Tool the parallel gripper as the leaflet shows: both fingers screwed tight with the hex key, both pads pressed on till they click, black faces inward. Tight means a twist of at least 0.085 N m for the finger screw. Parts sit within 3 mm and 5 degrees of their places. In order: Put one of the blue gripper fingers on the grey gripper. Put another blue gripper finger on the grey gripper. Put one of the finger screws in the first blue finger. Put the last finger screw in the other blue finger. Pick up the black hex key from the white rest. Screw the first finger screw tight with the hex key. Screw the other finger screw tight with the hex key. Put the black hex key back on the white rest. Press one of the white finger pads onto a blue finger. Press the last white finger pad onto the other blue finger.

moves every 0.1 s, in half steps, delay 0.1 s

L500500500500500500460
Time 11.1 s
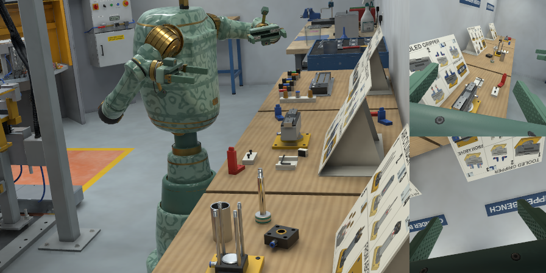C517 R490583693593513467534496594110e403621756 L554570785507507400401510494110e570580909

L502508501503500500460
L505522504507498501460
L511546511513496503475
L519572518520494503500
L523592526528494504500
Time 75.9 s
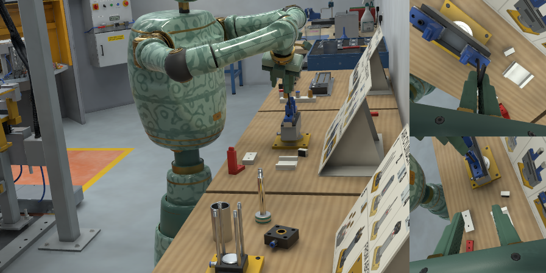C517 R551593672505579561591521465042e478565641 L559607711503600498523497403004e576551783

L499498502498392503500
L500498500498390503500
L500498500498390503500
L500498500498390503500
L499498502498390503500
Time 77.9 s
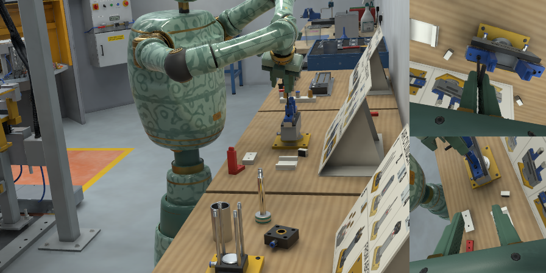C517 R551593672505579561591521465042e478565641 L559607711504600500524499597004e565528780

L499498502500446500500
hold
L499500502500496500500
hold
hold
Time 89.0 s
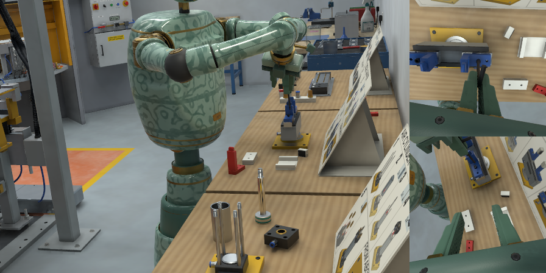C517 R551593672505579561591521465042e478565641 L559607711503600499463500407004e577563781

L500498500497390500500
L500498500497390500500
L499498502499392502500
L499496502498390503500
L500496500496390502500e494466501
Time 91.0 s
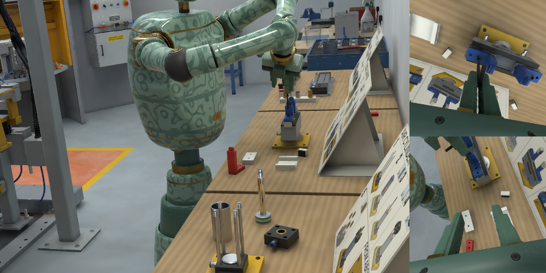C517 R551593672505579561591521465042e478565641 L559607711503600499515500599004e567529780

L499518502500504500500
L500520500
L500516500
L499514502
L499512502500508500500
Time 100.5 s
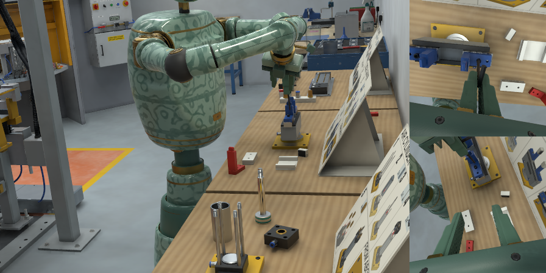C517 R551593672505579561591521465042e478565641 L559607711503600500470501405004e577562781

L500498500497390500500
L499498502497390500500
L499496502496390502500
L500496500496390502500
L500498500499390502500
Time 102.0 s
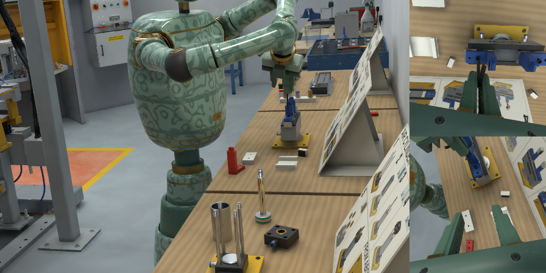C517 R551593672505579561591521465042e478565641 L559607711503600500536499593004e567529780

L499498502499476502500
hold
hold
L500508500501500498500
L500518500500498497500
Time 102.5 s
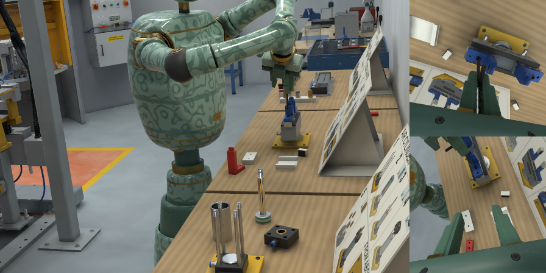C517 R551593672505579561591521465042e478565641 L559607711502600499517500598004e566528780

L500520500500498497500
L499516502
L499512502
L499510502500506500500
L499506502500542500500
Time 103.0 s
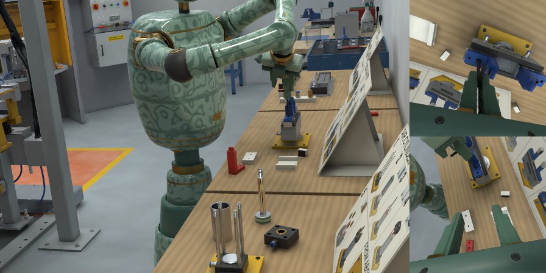C517 R551593672505579561591521465042e478565641 L559612711504600499517500599004e566530779

L499504502500582500500
L499504502500600500500
L498504503500602500500
L498504503502604501500
L498504503503604500500
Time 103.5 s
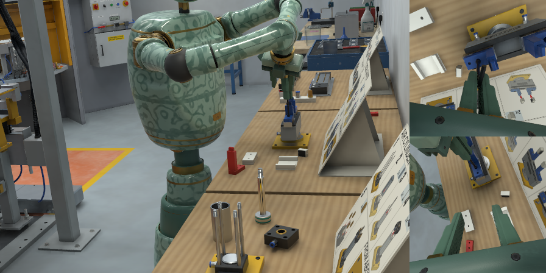C517 R551593672505579561591521465042e478565641 L559612711503600496581500559004e572538782

L500504503500604500500
L500506503500606500500
L500506503500604500500
L499506504501604498500
L500506503501604498500
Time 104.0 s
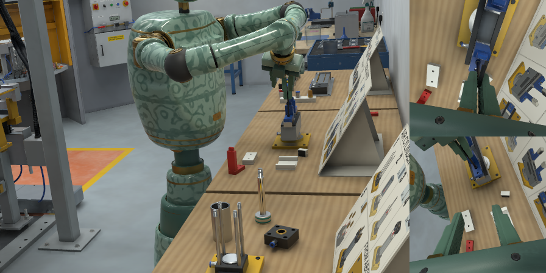C517 R551593672505579561591521465042e478565641 L559612711499600496595500468004e577549784

L500506503500602500500
L499506502500604500500
L499506502500604500500
L499506502500604500500
L498506503500604500500
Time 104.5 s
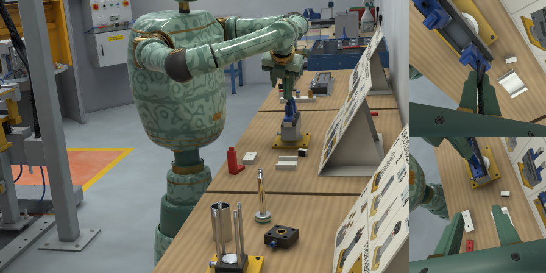C517 R551593672505579561591521465042e478565641 L559612711497600499528500404004e578559783

L498506503500604500500
L498506503502604501500
L498506503502604501500
L498506503502600501500
L499506504502584501500
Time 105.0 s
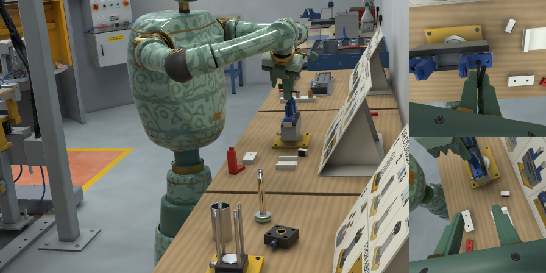C517 R551593672505579561591521465042e478565641 L559612711497600501446500416004e576567781

L499508504502566501500
L499508504502548501500
L499508504502534501500
L500508503502518501500
hold
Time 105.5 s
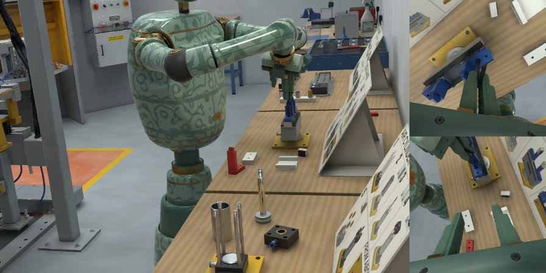C517 R551593672505579561591521465042e478565641 L559612711498600503409500458004e575572779

hold
L499494502501494498500
L499480502501486498500
L499472502498478493500
L499474502493466489500
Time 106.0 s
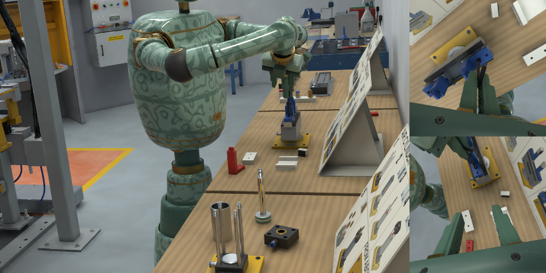C517 R551593672505579561591521465042e478565641 L559610711499600503411501454004e575570779

L499484502493436489500e505476506
L500494500495408496500
L500498500497394500500
L500498500497390500500
L500498500496390499500
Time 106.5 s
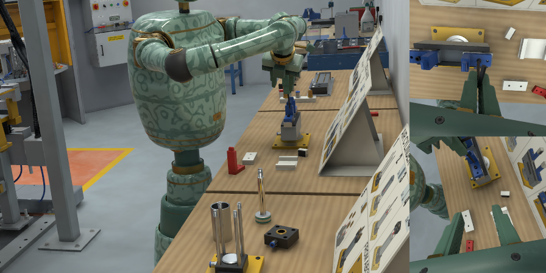C517 R551593672505579561591521465042e478565641 L559607711504600500466502406004e576561781

L500498500496390499500
L499496502494392501500
L499496502496390502500
L500498500496390502500
L500498500497390500500
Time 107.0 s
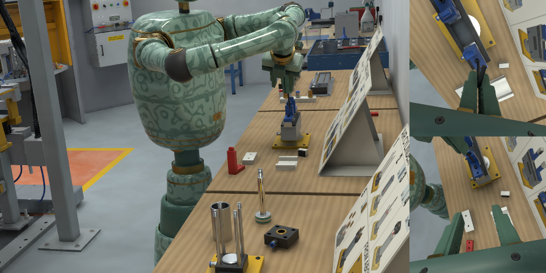C517 R551593672505579561591521465042e478565641 L559607711504600500563498423004e576550782

L499498502497392500500
L500498500496392499500
L500498500494390501500
L500498500496390502500
L499498502496390502500
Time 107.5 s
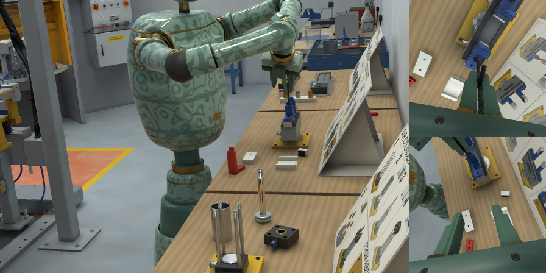C517 R551593672505579561591521465042e478565641 L559607711504600500599496513004e572539782

L499498502497390500500
L498498499497390500500
L498498499494390501500
L500498500494392501500e484476498
L500498503496398502500e497494500
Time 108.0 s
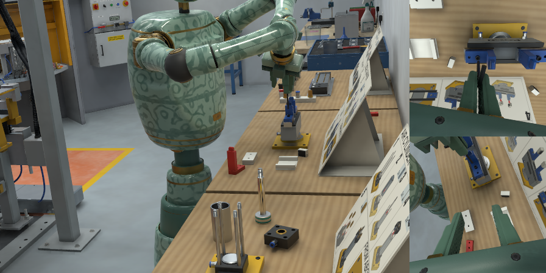C517 R551593672505579561591521465042e478565641 L559607711504600500549498587004e566529780

L499498502497436500500
hold
L497500500500498500500
hold
L500500500500496500500
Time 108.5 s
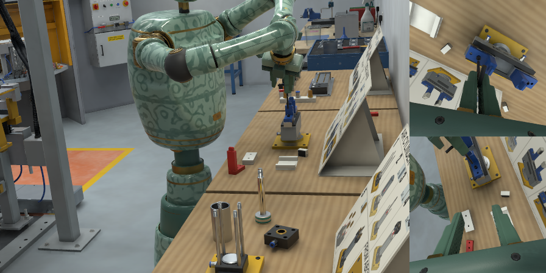C517 R551593672505579561591521465042e478565641 L559607711504600500502500600004e565527780

L500500500499470502500e506508502
L499502502500444503500
L499502502500432503500e492494497
L500498500499434502500
L500498500500458500500
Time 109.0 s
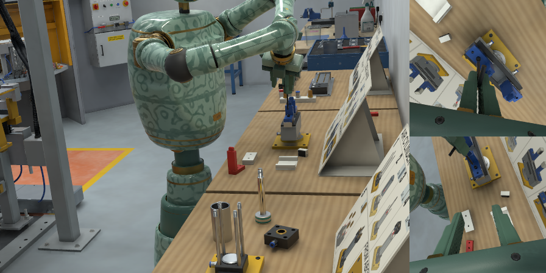C517 R551593672505579561591521465042e478565641 L559608711502600501462500593004e565527779

hold
hold
hold
L499508502500492500500
L498516503500484500500
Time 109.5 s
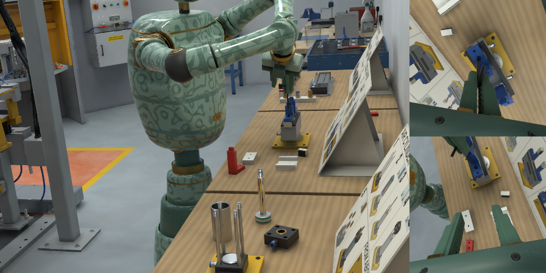C517 R551593672505579561591521465042e478565641 L559608711502600502451500587004e563526778

L498520503500488500500
L500516503
L500512500
L500508500
L499504502
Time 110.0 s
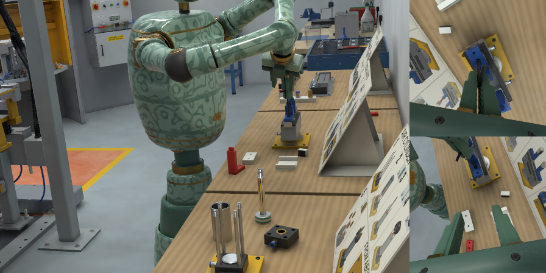C517 R551593672505579561591521465042e478565641 L559612711502600502445500583004e564527777

L499502502
hold
hold
L497502500500542500500
L497502500500586500500
L499504502499604502500
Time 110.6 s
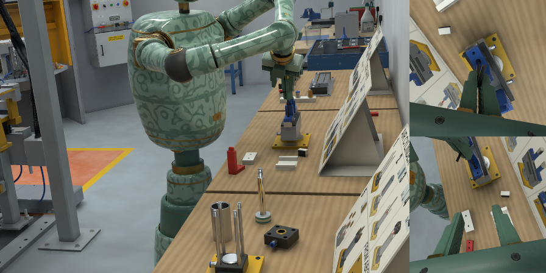C517 R551593672505579561591521465042e478565641 L559613712503600502455500589004e565529778

L498504503499606502500
L498504503500608500500
L498504503503606500500
L498504503503606500500
L498506503502606501500
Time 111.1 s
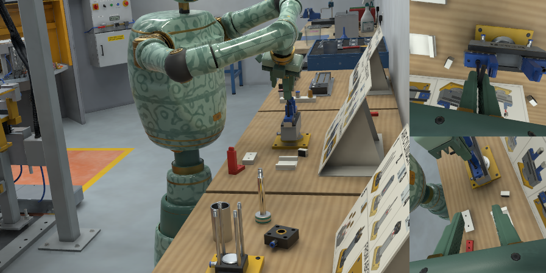C517 R551593672505579561591521465042e478565641 L559612711503600498548500588004e572539782

L498506503500608500500
L498506503500606500500
L498506503500606500500
L498506503502606501500
L498506503502606501500
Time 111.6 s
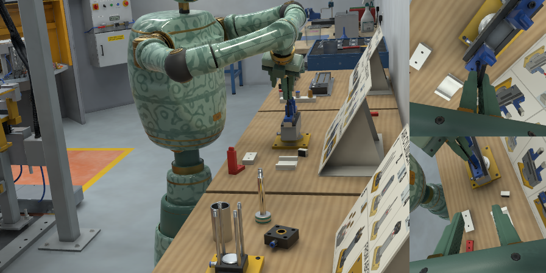C517 R551593672505579561591521465042e478565641 L559612711500600497600500509004e577550784

L498506503500606500500
L498506503500608500500
L498506503502608501500
L496506502502606501500
L495502504502602501500
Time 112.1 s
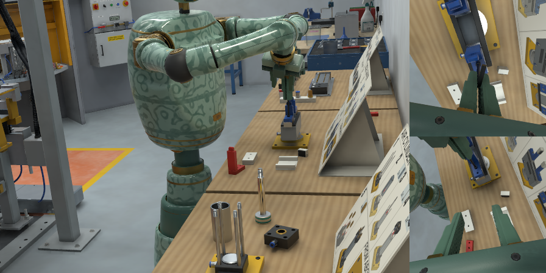C517 R551593672505579561591521465042e478565641 L559613711498600498563500422004e578560783

L495502504502586501500
L495502504500568503500
L495502506500550503500
L498502506502534501500
L498502506503518502500
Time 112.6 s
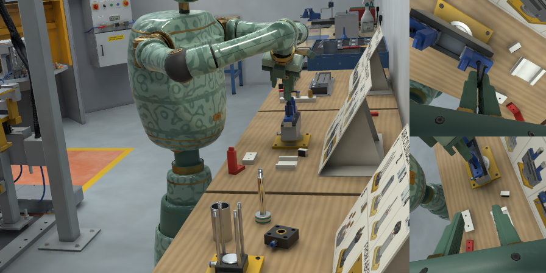C517 R551593672505579561591521465042e478565641 L559613711498600499497499400005e577567782

L496502505504508501500
hold
hold
L498502506502514501500
L498502506502526501500
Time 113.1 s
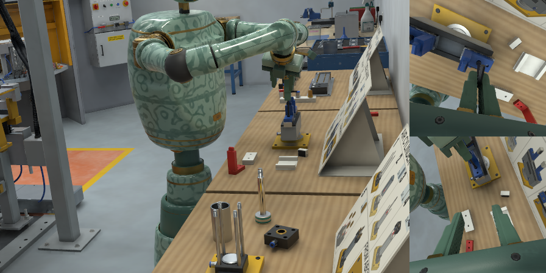C517 R551593672505579561591521465042e478565641 L559613711498600500490500401005e577567782

L498502506502528501500
L498502506502526501500
hold
L499502507504506501500
hold
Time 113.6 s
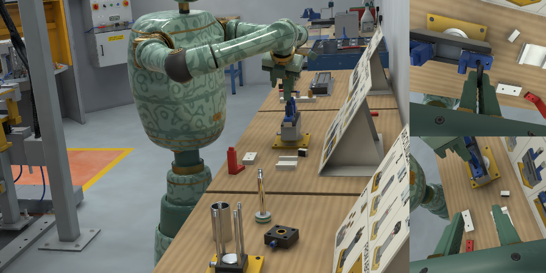C517 R551593672505579561591521465042e478565641 L559613711498600499471499404005e577569782

hold
L499502504503500500500
L499502504503496500500
L500500503503490500500
L499496502503484500500
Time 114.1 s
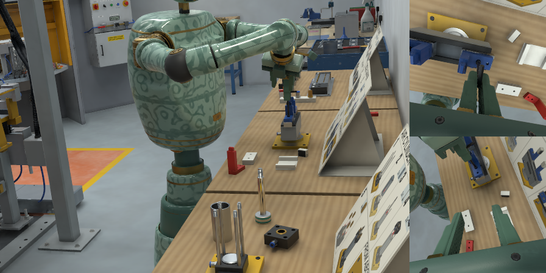C517 R551593672505579561591521465042e478565641 L558613711498600500473499404005e577569782

L500486500503484500500
L500472500503484500500
L499450502501470498500
L499430504500454497500
L501434511501430498500
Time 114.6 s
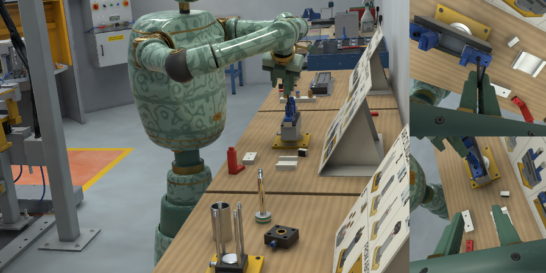C517 R551593672505579561591521465042e478565641 L559606711498600501495501400004e577563781

L506434518501412498500
L508438532500402500500
L508448545500400500500
L511464557502400501500
L517484563502400501500
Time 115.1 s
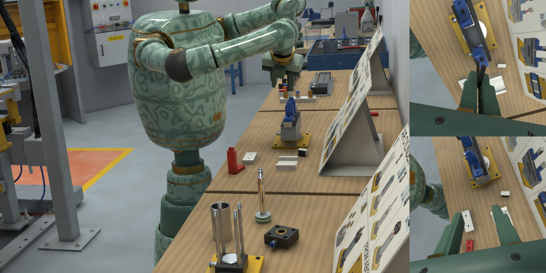C517 R551593672505579561591521465042e478565641 L560592717500600499565500424004e577542789

L517506566502400501500
L515522565502400501500
L515536559500400500500
L512546553500400500500
L510552543499404502500e505498536
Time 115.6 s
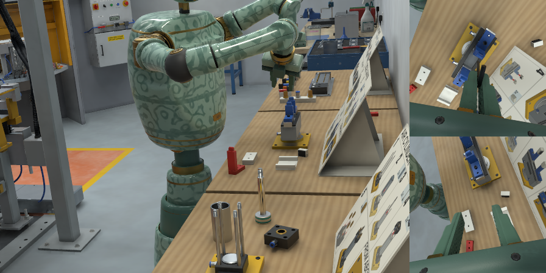C517 R551593672505579561591521465042e478565641 L565596735501600499599499516004e578532806

L508554532499410502500e504502524
L505542519499434502500
L501528511500458500500
L499512504500480500500
hold
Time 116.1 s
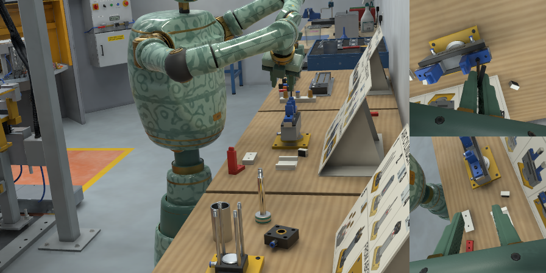C517 R551593672505579561591521465042e478565641 L567607742502600498571500570004e579531811

hold
L501496498500460500500
L504492495500418500500
L501494496500404500500
L498496499500404500500
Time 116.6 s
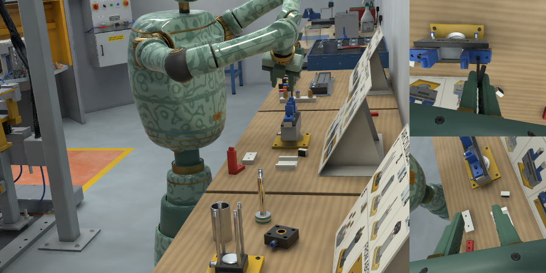C517 R551593672505579561591521465042e478565641 L567606741502600499538500592004e577528810

L500498500502402501500
L502498501502410501500e487482490
L500498500500442500500
hold
L499500502
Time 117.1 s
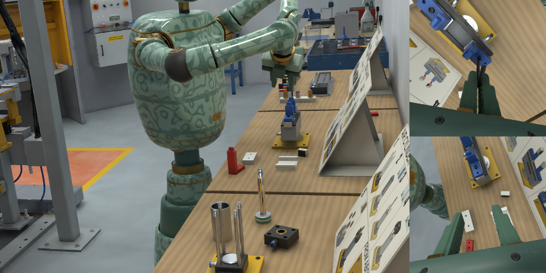C517 R551593672505579561591521465042e478565641 L567606741502600501469500595004e573521807

hold
L499500502500502500500
L499502502500508500500
L499504502500516500500
L499506502500520500500
L498508503500520500500
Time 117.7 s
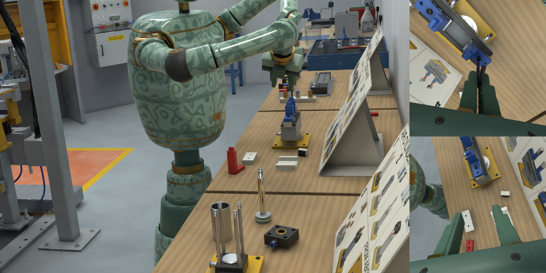C517 R551593672505579561591521465042e478565641 L567606741503600501475500597004e573521807

L498514503
L499518502500504500500
L499516502
L500510500
L500506500
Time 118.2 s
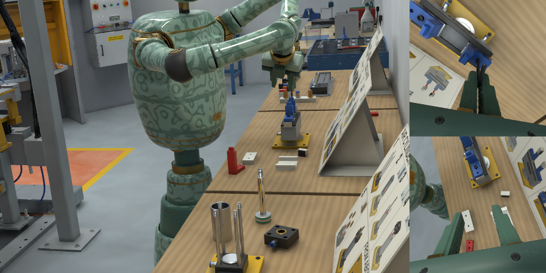C517 R551593672505579561591521465042e478565641 L567610741502600501484500599004e575524807

L499504502
hold
hold
L499500502500544500500
L499502502500590500500
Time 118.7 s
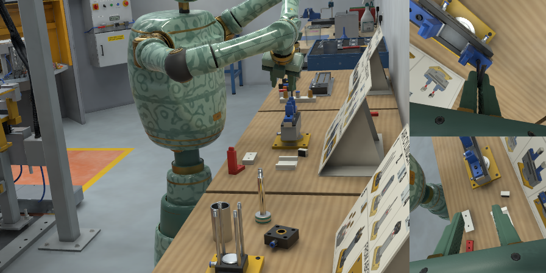C517 R551593672505579561591521465042e478565641 L567611741503600500484500599004e575525806

L499502502500606500500
L499502502500606500500
L499502502500608500500
L498502503503608500500
L498502503501608498500
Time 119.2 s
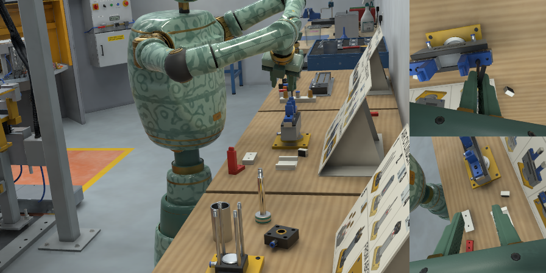C517 R551593672505579561591521465042e478565641 L567611741502600497569500572004e581535811

L498502503501608498500
L499504504501608498500
L500504503503608500500
L500502503503608500500
L499504502500608500500
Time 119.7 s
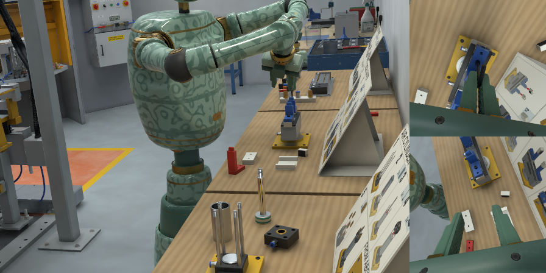C517 R551593672505579561591521465042e478565641 L567611741501600497600499491004e584546813

L499504502500608500500
L498502503500608500500
L498500503500608500500
L498500503500608500500
L498500503500608500500
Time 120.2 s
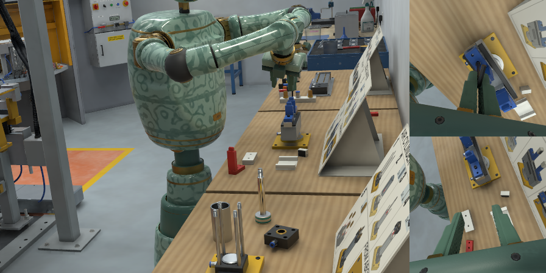C517 R551593672505579561591521465042e478565641 L567611741499600499536499407004e586556813

L498500503500608500500
L498500503502610501500
L498502503502610501500e499542489
L496502505502608501500
L498502503501608498500
